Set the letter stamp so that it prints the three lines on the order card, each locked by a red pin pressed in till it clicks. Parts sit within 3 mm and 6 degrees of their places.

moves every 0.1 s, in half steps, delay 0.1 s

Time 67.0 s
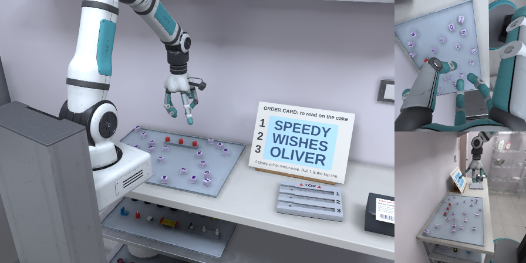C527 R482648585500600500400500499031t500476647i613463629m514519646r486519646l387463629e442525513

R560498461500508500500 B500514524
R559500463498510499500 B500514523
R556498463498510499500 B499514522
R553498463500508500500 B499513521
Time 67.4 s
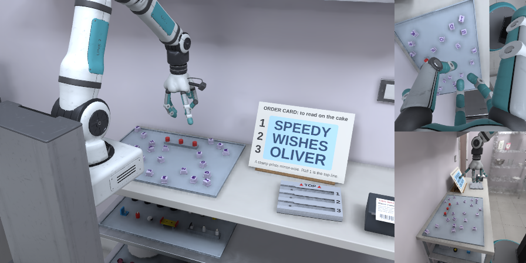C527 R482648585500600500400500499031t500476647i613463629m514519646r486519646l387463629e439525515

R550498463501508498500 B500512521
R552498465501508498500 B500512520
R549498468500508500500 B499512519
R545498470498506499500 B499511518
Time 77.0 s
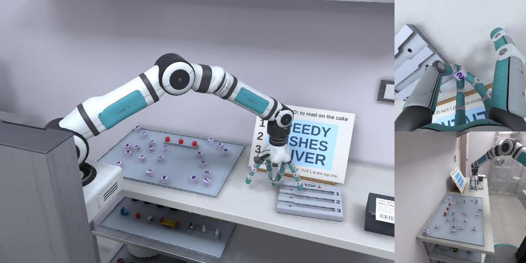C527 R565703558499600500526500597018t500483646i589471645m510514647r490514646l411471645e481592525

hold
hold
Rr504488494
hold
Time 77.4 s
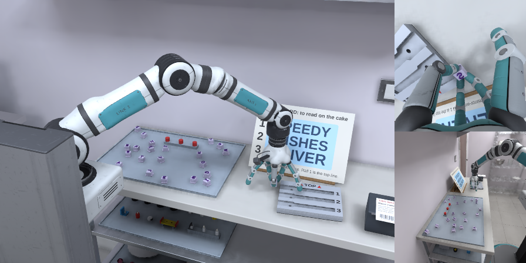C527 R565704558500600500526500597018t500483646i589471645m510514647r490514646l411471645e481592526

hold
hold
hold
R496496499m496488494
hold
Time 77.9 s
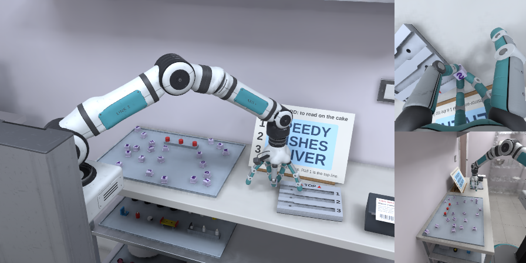C527 R565704558500600500526500597018t500483646i589471645m510514646r490514646l411471645e481592526

hold
hold
R508502496
R519506492
R523506490
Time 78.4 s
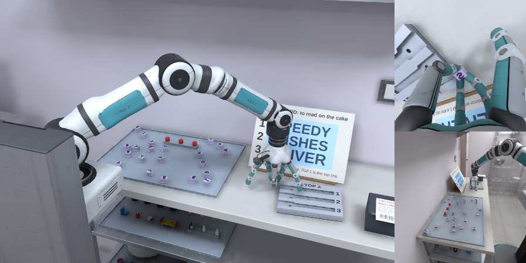C527 R565704558500600500526500597018t500483646i589471645m510514647r490514646l411471645e481593526

R525500492t500511494m497491495r503491495
R525498492t500504498m499497498r501497498
R525498492500500500500t500499500m500501500r500501500
R516500493m501501500
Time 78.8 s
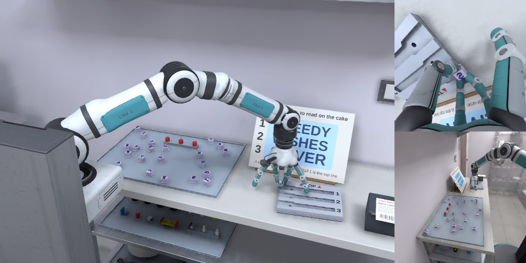C527 R571705557500600500526500597019t500483646i589471645m510514646r490514646l411471645e484599525

R509500495t500499500r499500500
R503498497m501501500r499500500
Rt500497500i503499499m502502500r497502500l497499499
Rt500495500i510497495m503504500r496505500l490497495
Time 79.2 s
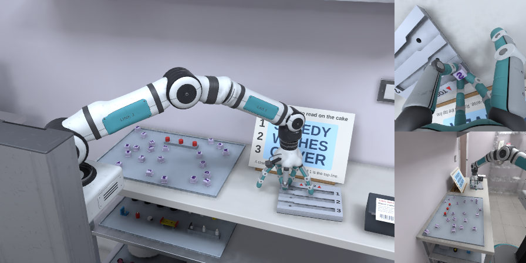C527 R574706556500600500526500597022t500481647i589471645m511516647r489515647l411471645e486602525

Rt500495500i513496493m503503500r497504500l487496493
Rt500496500i513496492l487496492
Ri512496492l488496492
R497496497t500499500i510497492l490497492
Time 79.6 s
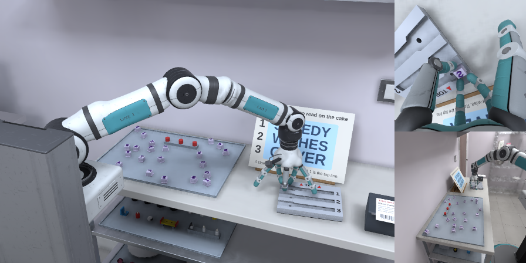C527 R574706556500600500526500597032t500475647i603466637m514519647r486519647l397466637e486602524

R496488499t500501500i507498494l493498494
R494480501i504499496l497499497
R484470510500502500500i503499497l498499498
R469466519500506500500
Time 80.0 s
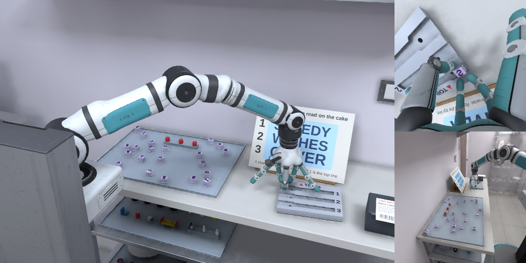C527 R574704556500600500526500597032t500476647i611464631m514519647r486520647l392465633e485601524

R447474534500512500500l496499496
R426488543500514500500
R414496552500516500500
R410496554500516500500l498499498
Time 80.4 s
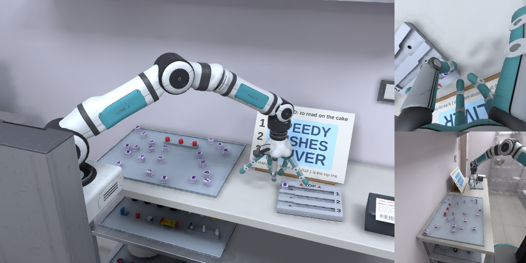C527 R563699563500600500533500595032t500476647i613463629m514519647r486520647l391465633e479590527

R413496560502516501500
R416496569502518501500
R421498582500518500500l496499496
R425498596500516500500
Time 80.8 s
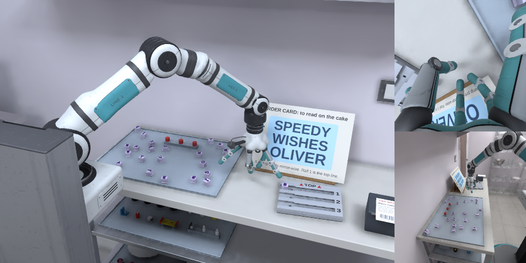C527 R545699576500600500545500590032t500476647i613463629m514519647r486520647l392464633e470581533

R429498604502514501500
R433498608502514501500l498499498
R441498614500510500500
R450498619500506500500
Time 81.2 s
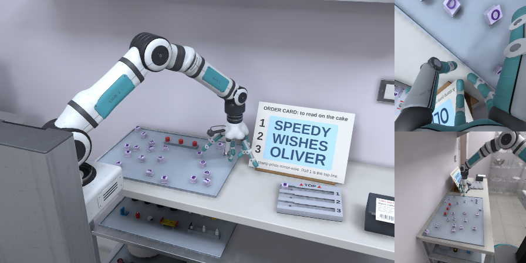C527 R530699598500600500555500584032t500476647i613463629m514519647r486520647l391465633e463581543

R463498619l496499496
R476498612
R486500597
R494504577l498499498
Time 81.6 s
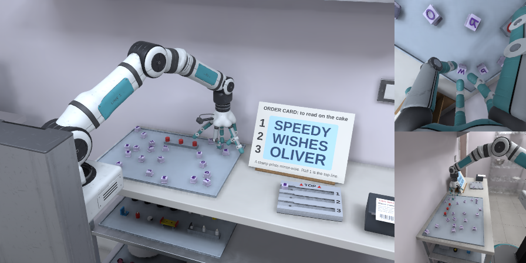C527 R522699624500600499557500582032t500476647i613463629m514519647r486520647l391465633e460592556

R498510550
R499516527
R498512512l496499496
R500506503
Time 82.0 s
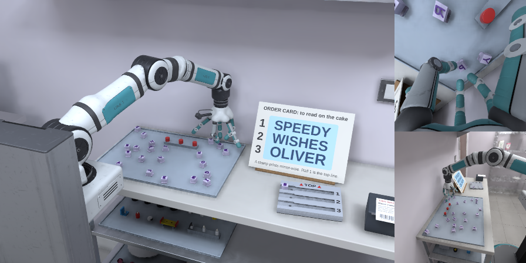C527 R521701636500600500557500582032t500476647i613463629m514519647r486520647l392464633e460604562

hold
R500500497
Rl494498494
hold
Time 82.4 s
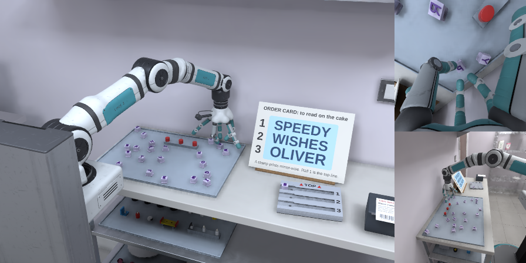C527 R521702637500600500557500582032t500476647i613463629m514519647r486520647l392465633e460605562

Rl496499496
Rl496499496
hold
Rl496499496
hold
hold
R500498497
hold
hold
R500498497
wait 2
R498504499500502500500
R497510500
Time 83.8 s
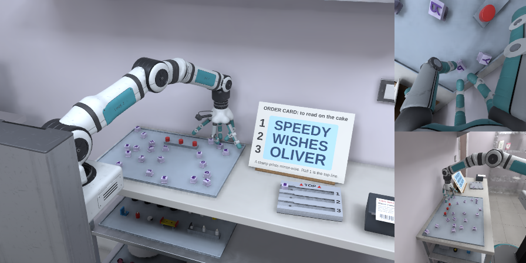C527 R521703637500600500557500582032t500476647i613463629m514519647r486520647l390464632e460605562

R497522500500502500500
R497528500500502500500t500502500m499499500r501499500l497499497
R498524499t500503499i500500501m499498499r501498499
R500514500t500506497i497501503m497495497r504495497l499500499
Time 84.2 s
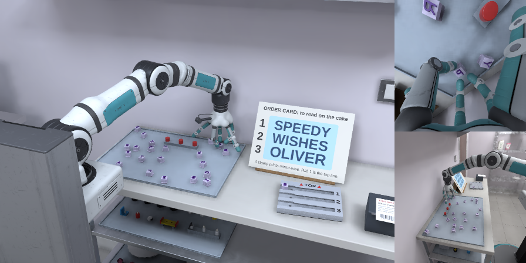C527 R521707637500600500558500581031t500476647i613463629m514519647r486519647l390464632e460608563

Rt500502500i500500501m499498500r502498500l497499497
Rt500502501m498498501r502498501
Rt500501502r501499502
Rt500504501m498497501r502497501
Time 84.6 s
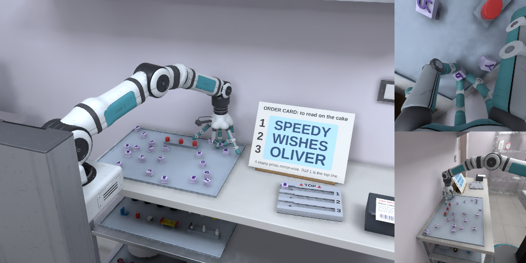C527 R521709638500600500558500581024t500480646i612463630m512516646r488517646l391465632e461610564

Rt500501500m500499500r500499500
Rt500506497i500500499m497496497r503495497l498499498
Rt500511493i498501502m494492494r506492494l501500501
Rt500513492i495502504m493490493r507490493l504501504
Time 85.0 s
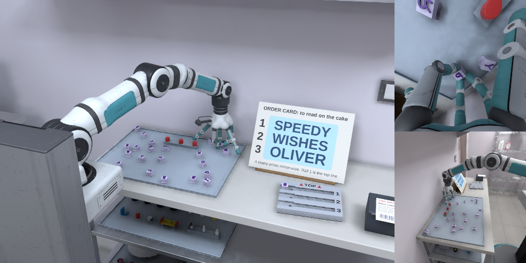C527 R521709638500600500558500581021t500482647i610464631m511515647r489515647l390465632e461610563

R498488496i494502505l506502505
R498474493500504500500i494502505r507490494l506502505
R498452477500516500500i494502505m494490495l506502504
R495442455500532500500i496501503r506489494
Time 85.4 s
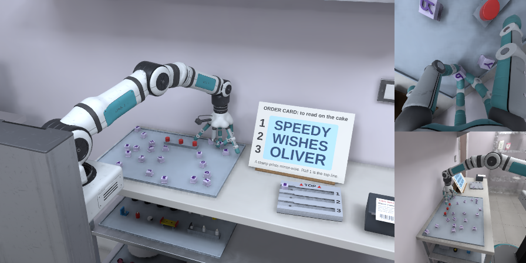C527 R520706637500600500560500580018t500483646i603467638m510514645r490515646l397466637e460604562

R491454428500548500500
R483476407500558500500l505502503
R478490390500566500500l506502504
R474494376500574500500
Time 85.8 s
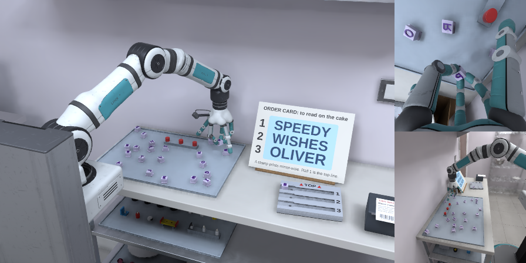C527 R519698623500600500582500557018t500483646i600467640m509514646r490514646l401468640e458589555

R475498369499578502500l504501502
R486498368499582502500
R505498373499584502500
R527498383499584502500i499500500m495490494l502501501
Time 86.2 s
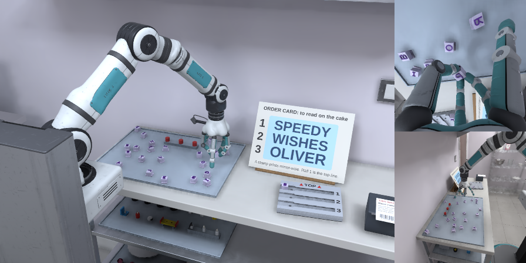C527 R515698596501600500600499503018t500483646i600467640m509514646r490514646l407470644e455572542

R544500392499584502500
R557500397500582500500
R571498406500582500500i496502502l502501501
R589498418497584500500i494502503
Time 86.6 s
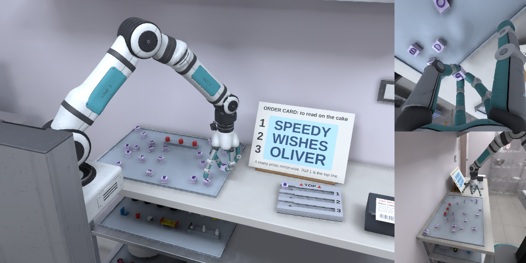C527 R523698573500600501583501443018t500483646i599468640m509514646r490514646l409471644e459568530

R604498435497584500500i494502503
R616498455498584499500i494502503r506489493l501500500
R617500473498582499500
R605506487498580499500
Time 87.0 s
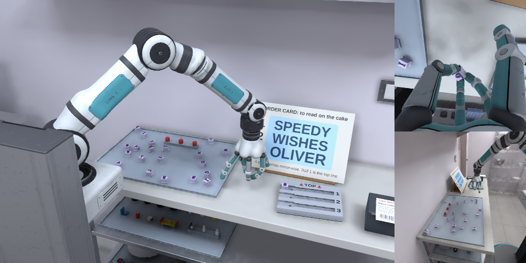C527 R545698558499600500533500406018t500483646i592470643m509514646r490514646l410471645e470576525

R581514496500572497500
R552524499500556497500
R527524501501536498500
R509516502501516498500
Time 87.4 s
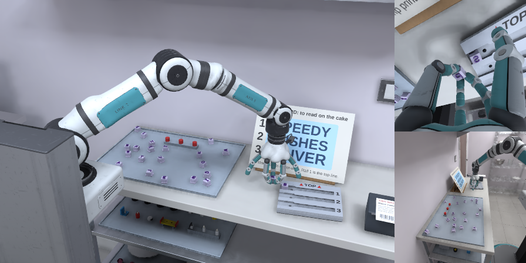C527 R564701557499600500481500402018t500483646i590471645m509514646r490514646l411471645e480590525

R500506500
R497502500
hold
R498500499
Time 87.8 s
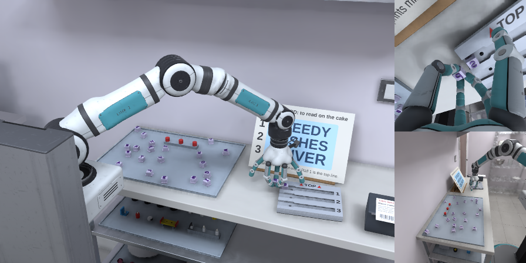C527 R565704557500600500474500403018t500483646i590471645m509514646r490514646l411471645e482593525

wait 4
R497496500m496490495r505488493
hold
hold
hold
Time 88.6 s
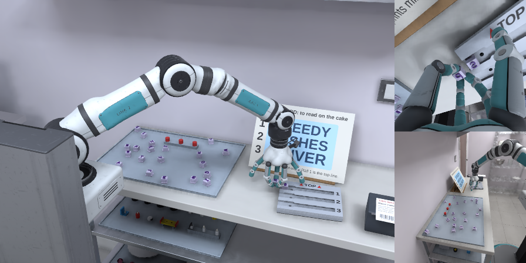C527 R566704557500600500474500403018t500483646i590471645m509514646r490514646l411471645e482593525

R509498495498500499500
R523498490500500497500
R530498488
R530498488
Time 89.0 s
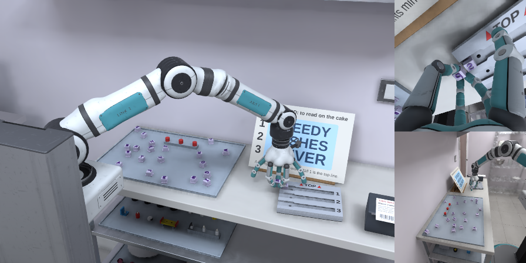C527 R568704556501600500474500403018t500483646i590471645m509514646r490514646l411471645e483595525

R528498491
R521498494t500509495m497492496r504491495
R508500496t500503499m499497499r501497499
R498504499500500500500t500499500m500501500r500501500
